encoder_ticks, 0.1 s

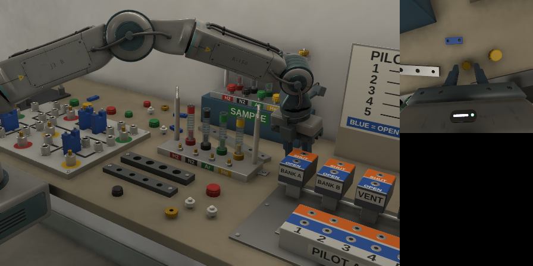R joints 43 62 -15 48 26 61 -49, 579 -530 892, 25 -4 -97, -18 -98 0, 37. Torso joints 491. Base. Camera -357 -849 1369, 77 49 -40, 55 -83 3
2534,2758,1880,2590,2341,2742,1492,37,491,0,0,2048

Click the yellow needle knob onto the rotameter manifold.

2533,2759,1881,2596,2341,2735,1490,37,491,0,0,2048
